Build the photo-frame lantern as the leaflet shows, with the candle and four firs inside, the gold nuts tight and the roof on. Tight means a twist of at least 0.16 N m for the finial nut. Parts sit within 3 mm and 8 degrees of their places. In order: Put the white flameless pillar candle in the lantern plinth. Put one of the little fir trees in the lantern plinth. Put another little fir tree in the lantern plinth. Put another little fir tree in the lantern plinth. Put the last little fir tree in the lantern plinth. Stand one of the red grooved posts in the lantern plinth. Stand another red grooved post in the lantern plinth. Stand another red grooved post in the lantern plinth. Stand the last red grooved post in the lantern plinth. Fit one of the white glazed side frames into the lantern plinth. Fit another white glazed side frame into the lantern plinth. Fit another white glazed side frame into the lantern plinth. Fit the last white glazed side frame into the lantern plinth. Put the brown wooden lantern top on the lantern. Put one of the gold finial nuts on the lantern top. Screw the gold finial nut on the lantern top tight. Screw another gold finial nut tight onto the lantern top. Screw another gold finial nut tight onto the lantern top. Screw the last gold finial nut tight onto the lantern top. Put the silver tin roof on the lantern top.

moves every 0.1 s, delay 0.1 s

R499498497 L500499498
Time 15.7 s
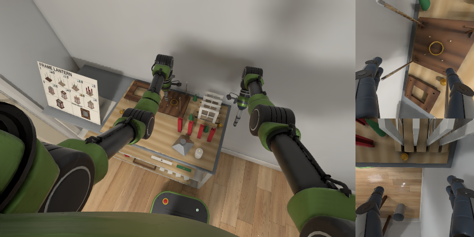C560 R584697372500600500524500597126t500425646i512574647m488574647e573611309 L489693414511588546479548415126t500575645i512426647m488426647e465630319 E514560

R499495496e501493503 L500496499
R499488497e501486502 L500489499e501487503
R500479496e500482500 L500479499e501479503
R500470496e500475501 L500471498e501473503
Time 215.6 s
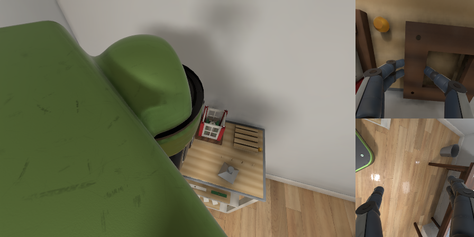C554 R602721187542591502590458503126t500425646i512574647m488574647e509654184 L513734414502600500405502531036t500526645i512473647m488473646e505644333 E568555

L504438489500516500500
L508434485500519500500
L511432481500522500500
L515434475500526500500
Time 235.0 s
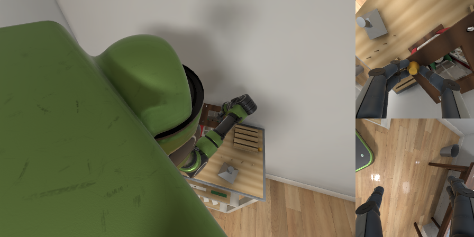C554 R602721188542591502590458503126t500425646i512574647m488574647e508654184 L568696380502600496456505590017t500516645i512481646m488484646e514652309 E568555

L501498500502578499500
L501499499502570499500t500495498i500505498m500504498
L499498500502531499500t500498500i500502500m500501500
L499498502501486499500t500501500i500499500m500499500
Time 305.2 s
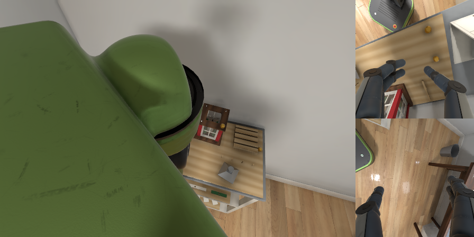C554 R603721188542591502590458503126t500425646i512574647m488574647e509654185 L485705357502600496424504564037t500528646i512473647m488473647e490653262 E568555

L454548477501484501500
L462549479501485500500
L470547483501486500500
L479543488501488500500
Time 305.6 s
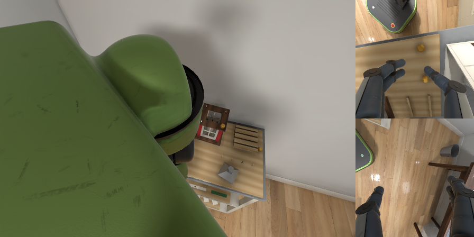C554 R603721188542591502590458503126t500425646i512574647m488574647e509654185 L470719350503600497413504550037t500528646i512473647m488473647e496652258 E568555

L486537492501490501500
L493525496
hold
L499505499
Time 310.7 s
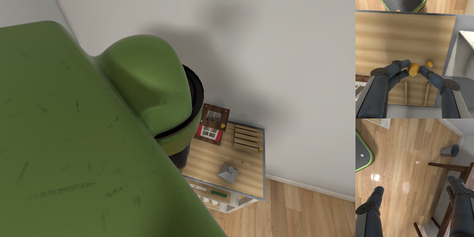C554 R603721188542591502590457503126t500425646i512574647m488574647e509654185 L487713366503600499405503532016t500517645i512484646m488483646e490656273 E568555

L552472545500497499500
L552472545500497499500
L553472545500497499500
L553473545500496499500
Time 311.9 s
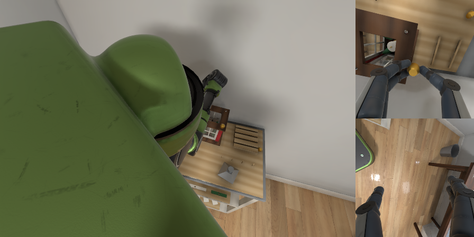C554 R602721188542591502590458503126t500425646i512574647m488574647e509654184 L536690409503600499402503521016t500517645i512484646m488483647e511646327 E568555

L530494525
L523497519501497500500
L514498512500498500500
L507498505
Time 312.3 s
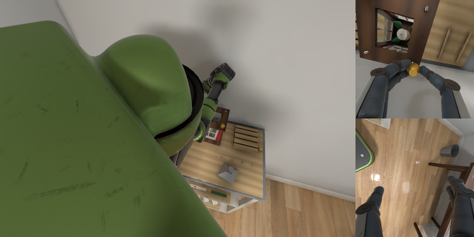C554 R602721188542591502590458503126t500425646i512574647m488574647e509654184 L545689417504600499402504518016t500517645i512484646m488483647e519638337 E568555

hold
hold
hold
hold
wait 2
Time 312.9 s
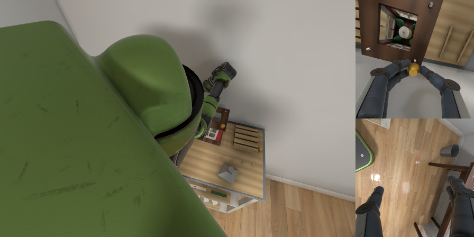C554 R602721188542591502590458503126t500425646i512574647m488574647e509654184 L547689418504600499402504518016t500517645i512484646m488483647e520636339 E568555

L499498498
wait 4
L499505498501496500500
L499511498502493500500
L498514497502491500500
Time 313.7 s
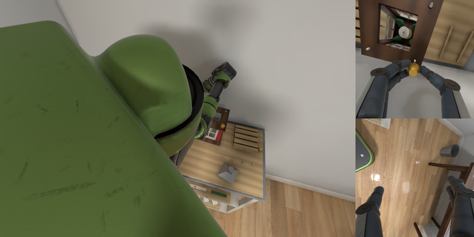C554 R602721188542591502590458503126t500425646i512574647m488574647e509654184 L547689418504600500401504516016t500517645i512484646m488483647e520636339 E568555

L498514497502491500500
L499511498
L499508498500496500500
L500506499
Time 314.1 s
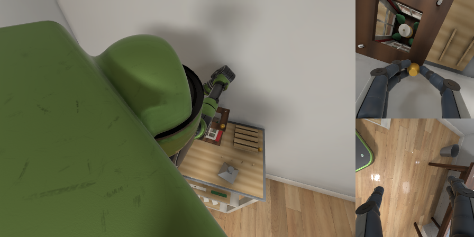C554 R602721188542591502590458503126t500425646i512574647m488574647e509654184 L546694417504600502400503507016t500517645i512484646m488483647e520636339 E568555

L499504499
L499504499
L499503498
L499502498
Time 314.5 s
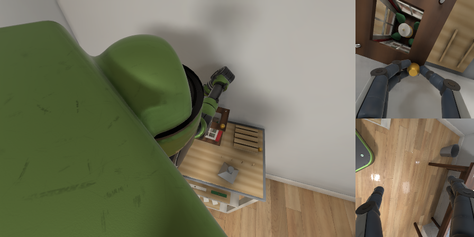C554 R602721188542591502590458503126t500425646i512574647m488574647e509654184 L546696417504600501400503506016t500517645i512484646m488483647e520635340 E568555

hold
hold
L499498500500525500500t500490496i500508497m500510496
L498497501499549500500t500491497i500507498m500509497
L498496502499570500500t500492497m500508497
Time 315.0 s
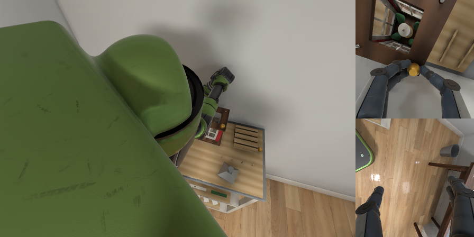C554 R602721188542591502590458503126t500425646i512574647m488574647e509654184 L546696417504600501401504510016t500517645i512484646m488483646e520636339 E568555

L499496502500578501500
L500497502501581500500
L501497502502582500500m500507497
L502498501502582500500t500493498i500507498
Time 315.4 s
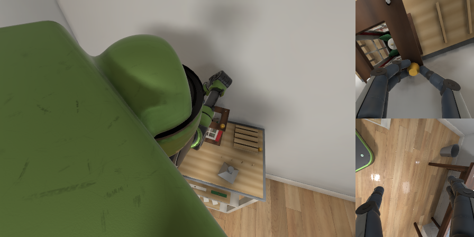C554 R602721188542591502590458503126t500425646i512574647m488574647e509654184 L546696418503600496437505577017t500517645i512483647m488483646e515643330 E568555

L502498500502574500500t500495498i500505498m500506498
L501497500502532500500t500498499i500502499m500502499
L500496500502484500500t500501500i500499500m500499500
L498496500501445500500t500502500i500498500m500498500
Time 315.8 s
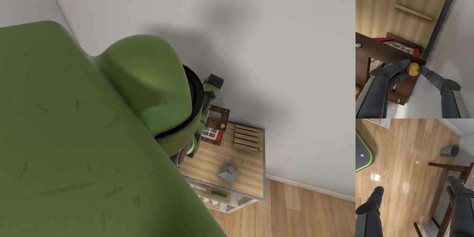C554 R602721188542591502590457503126t500425646i512574647m488574647e509654184 L547696418500600495509505599017t500518645i512483647m488483646e510647325 E568555

L498496499501427500500t500501500i500499500m500499500
L497498498501420500500t500502500i500499500m500499500
L496499497501417501500t500496500i500501499m500504500
L497500497500417501500t500501500
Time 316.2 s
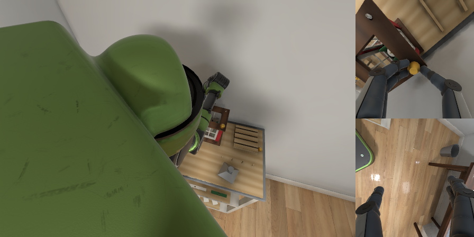C554 R602721188542591502590458503126t500425646i512574647m488574647e509654185 L547695418503600496448505585022t500520645i512481647m488481646e514644329 E568555

L498500496500421502500i500501500m500505500
L498500496500442502500t500498499i500501500m500500499
L498498497500471502500t500494498i500503499m500501499
L497497498500511502500t500490497i500506498m500504498
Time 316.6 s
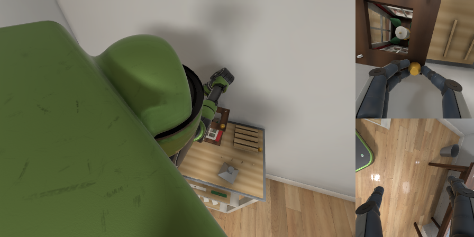C554 R602721187542591502590458503126t500425646i512574647m488574647e509654184 L547696418505600500402505519020t500520645i512482646m488484647e520637338 E568555

L497496499500544501500t500493498i500504499m500504499
L497496501500566500500t500495499
L499497501500577500500t500495499i500504499
L500497502501581500500i500505498m500506498
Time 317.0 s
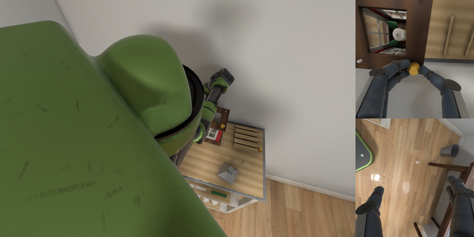C554 R602721187542591502590458503126t500425646i512574647m488574647e509653184 L546696418504600498410505544018t500518645i512482646m488483646e518639335 E568555

L501498502502582500500t500494498i500506498
L501498500502582500500t500493498i500506498
L501498500503574500500t500495498i500504498m500505498
L500498500503533500500t500498500i500501500m500501500
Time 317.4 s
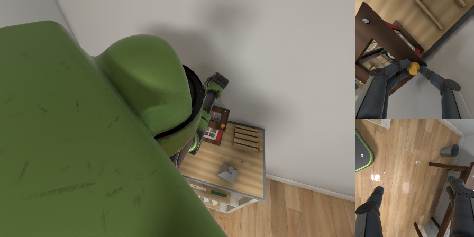C554 R602721188542591502590458503126t500425646i512574647m488574647e509654184 L547696418502600494476506597017t500517645i512483646m488484646e512646327 E568555

L499497501502486500500t500501500i500499500m500499500
L498497500501446500500t500503500i500498500m500498500
L497498499500427500500t500501500i500499500m500500499
L497498498501420500500t500501500i500499500m500499500
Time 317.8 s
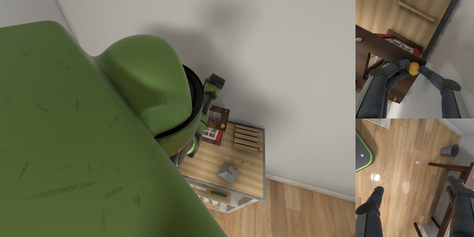C554 R602721188542591502590458503126t500425646i512574647m488574647e509654185 L547695418501600495487505599020t500519645i512481646m488481647e511646326 E568555

L496498498501418501500t500496500i500504500m500504500
L498499497501418501500m500499500
L499500497500422502500t500501500
L499500497500443502500t500499499i500500499m500502499
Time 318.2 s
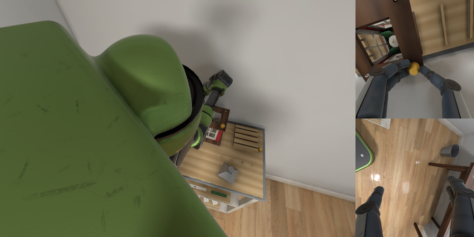C554 R602721188542591502590458503126t500425646i512574647m488574647e509654184 L547696418505600498416505554019t500518646i512482647m488482647e517641334 E568555

L499499497499471502500t500495498i500502499m500505499
L498498498499511501500t500490496i500505498m500507498
L497497500499544500500t500494498i500504499m500504499
L498497501500567500500
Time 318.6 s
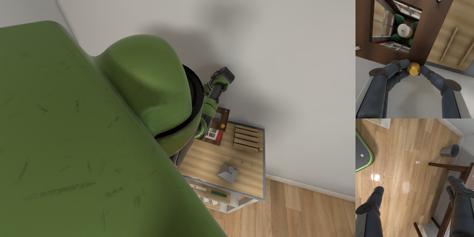C554 R602721187542591502590458503126t500425646i512574647m488574647e509654184 L546696417504600500401504513018t500518645i512482646m488483646e520636339 E568555

L499496501501577500500m500504499
L500497502501580500500t500495499i500505499
L501497502502581500500t500494498i500506498m500505498
L502498501502582500500t500493498m500506498
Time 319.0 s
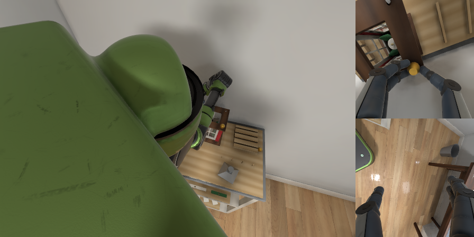C554 R602721188542591502590458503126t500425646i512574647m488574647e509654184 L547696418503600496437505577018t500518645i512482646m488483646e515643331 E568555

L502499499502574499500t500495498i500505498m500505498
L501498500502533499500t500498500i500502500m500501500
L499497500502485499500t500501500i500499500m500499500
L498497500501446499500t500503500i500497500m500497500
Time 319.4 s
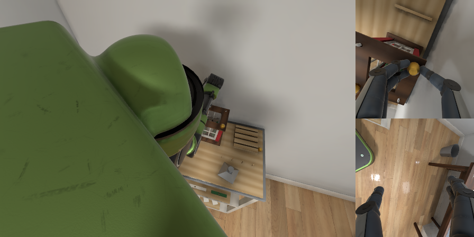C554 R602721188542591502590458503126t500425646i512574647m488574647e509654184 L547696418499600495509505599018t500517645i512482646m488483646e509647325 E568555

L497498499501427500500t500501500i500499500m500500499
L497498498501420500500t500501500i500499500m500499500
L497499497501418501500t500497500i500504500m500504500
L498499497500417501500t500496501i500505500
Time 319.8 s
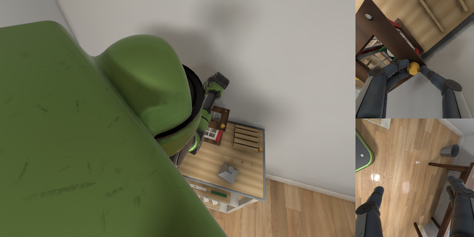C554 R602721188542591502590458503126t500425646i512574647m488574647e509654184 L547696418503600496448505585021t500519645i512480647m488481646e514644329 E568555

L499500496500422502500t500499500
L499500497500443502500i500501500m500501500
L500500497499467502500t500496498i500503499m500502499
Lt500492497i500504498m500504498
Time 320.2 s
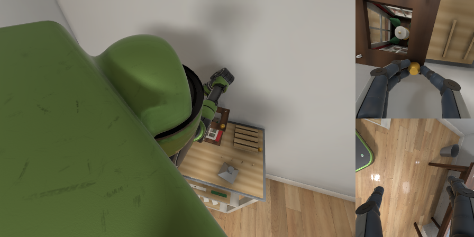C554 R602721188542591502590458503126t500425646i512574647m488574647e509654184 L547696418505600500402504519019t500519646i512483647m488483647e520637338 E568555

Lt500490497i500506498m500506498
L499498498500499500500t500491497
Li500506498
hold
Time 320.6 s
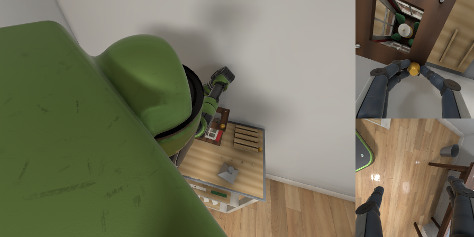C554 R602721188542591502590457503126t500425646i512574647m488574647e509654184 L547696417503600500400503507017t500518645i512483647m488483646e521635340 E568555

hold
L498497499500524500500
L497496499500548499500
L498496500500569500500
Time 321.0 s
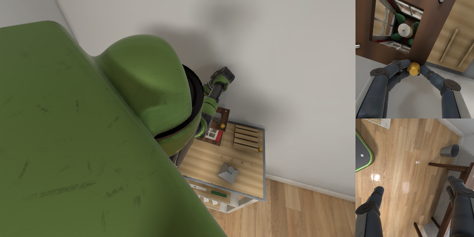C554 R602721187542591502590458503126t500425646i512574647m488574647e509654184 L546696417504600500401504511017t500518645i512483647m488484646e520635340 E568555

L499496501501578500500
L500497502501581500500
L501497502502582500500
L501498500502582500500
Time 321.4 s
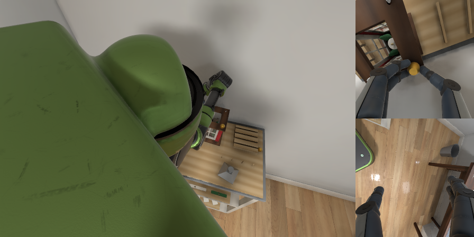C554 R602721187542591502590458503126t500425646i512574647m488574647e508654184 L547696418503600496437505577017t500517645i512483647m488484646e515643330 E568555

L502498499503574499500t500494498i500505498m500504499
L500497500502533499500t500498500i500502500m500501500
L499497501502485499500t500501500i500499500m500499500
L498497500501446500500t500502500i500498500m500498500
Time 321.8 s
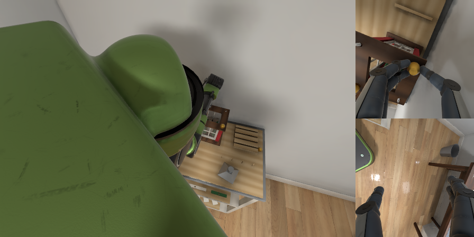C554 R602721188542591502590458503126t500425646i512574647m488574647e509654184 L547696418500600495508505600017t500518645i512483647m488483646e509647325 E568555

L497497499501427500500t500500499i500500499m500500499
L497498498501420501500t500501500i500499500m500500499
L497498498501418501500i500505500m500504500
L498499497500418501500i500501500m500500501
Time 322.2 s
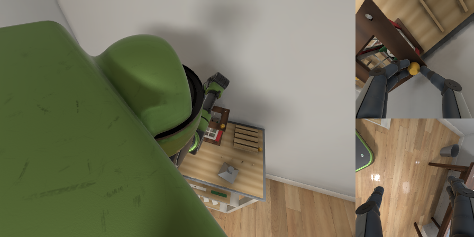C554 R602721188542591502590458503126t500425646i512574647m488574647e509654185 L547696418503600496448505585021t500519645i512481646m488481646e514644329 E568555

L499500497500422501500t500497499i500503499m500502500
L499500497500442502500t500493498i500504498m500504498
L499499497500471502500t500492497i500506498m500506498
L498498498500511501500i500505498m500505498
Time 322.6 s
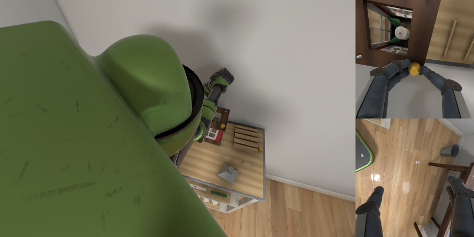C554 R602721188542591502590458503126t500425646i512574647m488574647e509654184 L547696418505600500402505519019t500519645i512483646m488483646e519637338 E568555

L497496499500544500500t500493497i500506498m500506498
L497496501500566500500t500493498
L498496502500576501500
L500497502501580501500
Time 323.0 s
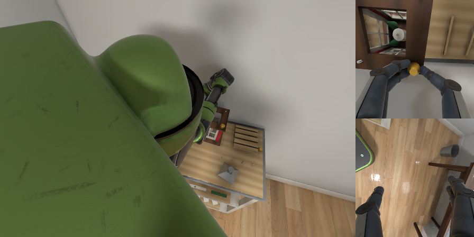C554 R602721187542591502590458503126t500425646i512574647m488574647e508654184 L546696417505600498410505544017t500518644i512483646m488483646e518639335 E568555

L501497502501582500500
L501498501502582499500
L502498500502574499500t500495499i500505499m500504499
L501497500503533499500t500498500i500502500m500501500
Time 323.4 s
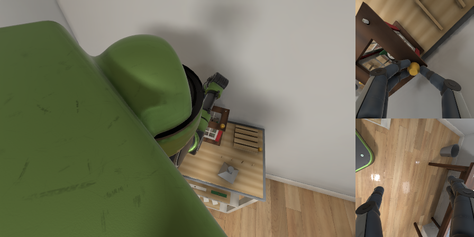C554 R602721188542591502590458503126t500425646i512574647m488574647e509654184 L547696418501600494476506597017t500517645i512483646m488483646e512646327 E568555

L500497501502486500500t500501500i500499500m500499500
L498497500501446500500t500502500i500498500m500498500
L497497500501427500500t500500499i500501499m500501499
L497498498501420500500t500501500i500500499m500501500
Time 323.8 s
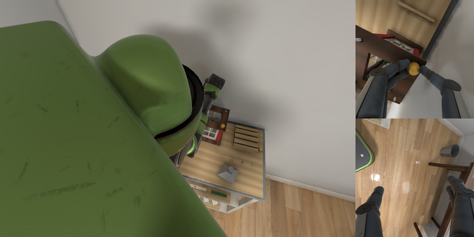C554 R602721188542591502590457503126t500425646i512574647m488574647e509654185 L547696418501600495487505599020t500519645i512482647m488481647e511646326 E568555

L497498498501418501500t500497501m500504500
L498499497501418501500t500500501m500499500
L499500497500421502500t500498499i500502500m500502499
L499500496500442502500t500495497i500505499m500503498
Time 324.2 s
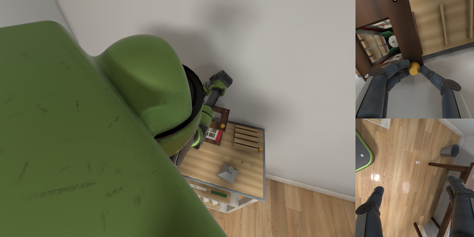C554 R602721188542591502590458503126t500425646i512574647m488574647e509654184 L547696418505600498416505555020t500519646i512481646m488482647e517641334 E568555

L499499497500471502500t500492497i500506499m500506498
L498498498500511501500
L497496500500544500500i500505499m500505499
L498496501500567500500m500505499
